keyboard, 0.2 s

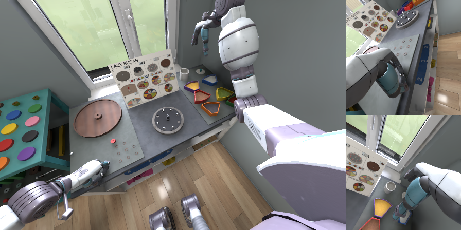R 160 350 715, 1 100 0, -37 1 93, 119, tips 21 -14 152, 30 130 154, 6 130 155. L -363 666 73, -1 100 0, -39 -1 -92, 3, tips 24 -41 133, 27 -73 135, 8 -54 87. Base. Head -22 56. Camera 673, 0 83 55, 100 0 0

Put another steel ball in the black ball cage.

L> r3 x2 middle 0 0 -1
